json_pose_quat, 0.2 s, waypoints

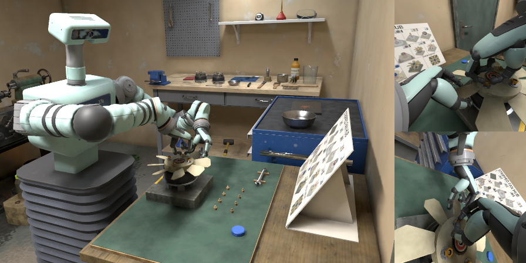R 432 36 139, -1 -2 -100, 80 60 -1, 2, tips 15 29 90, 15 49 92, 6 38 53. L 463 75 120, -26 -59 -76, -92 40 0, 20, tips 13 -16 105, 12 -61 106, 5 -36 62. Base. Camera 885 -912 583, -37 87 -32, 93 37 -4
{"right": {"position": [0.432, 0.036, 0.139], "rotation": [0.001, 0.449, 0.893, -0.008], "gripper": 0.002, "thumb": [0.015, 0.029, 0.090], "index": [0.015, 0.049, 0.092], "middle": [0.006, 0.038, 0.053]}, "left": {"position": [0.463, 0.075, 0.120], "rotation": [0.287, 0.515, -0.785, 0.189], "gripper": 0.020, "thumb": [0.013, -0.016, 0.105], "index": [0.012, -0.061, 0.106], "middle": [0.005, -0.036, 0.062]}, "base": [0.000, 0.000, 0.000]}

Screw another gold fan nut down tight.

{"right": {"position": [0.432, 0.036, 0.138], "rotation": [0.001, 0.228, 0.974, -0.003], "gripper": 0.006, "thumb": [0.015, 0.027, 0.090], "index": [0.014, 0.051, 0.092], "middle": [0.006, 0.037, 0.053]}, "left": {"gripper": 0.017, "thumb": [0.013, -0.017, 0.105], "index": [0.013, -0.058, 0.105], "middle": [0.005, -0.037, 0.061]}}
